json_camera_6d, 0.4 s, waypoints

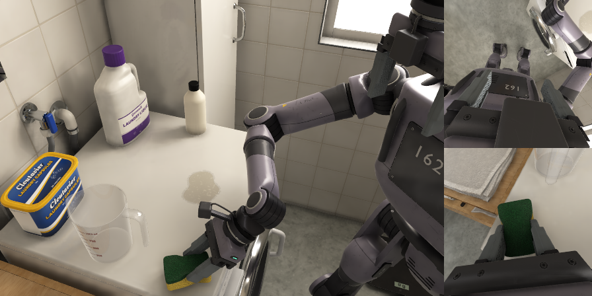R -61 247 784, -70 63 35, -20 -64 74, 46. L 260 -60 531, 0 76 65, -43 -59 68, 94. Camera 1589, 0 -76 -65
{"right": {"position": [-0.061, 0.247, 0.784], "rotation": [-0.689, -0.444, -0.573, -0.205, -0.639, 0.742], "gripper": 0.046}, "left": {"position": [0.260, -0.060, 0.531], "rotation": [-0.903, 0.279, -0.327, -0.429, -0.589, 0.684], "gripper": 0.094}}

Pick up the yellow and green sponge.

{"right": {"position": [-0.043, 0.186, 0.830], "rotation": [-0.700, -0.490, -0.519, -0.105, -0.649, 0.754], "gripper": 0.045}, "left": {"position": [0.260, -0.061, 0.531], "rotation": [-0.903, 0.278, -0.327, -0.429, -0.589, 0.684], "gripper": 0.094}}
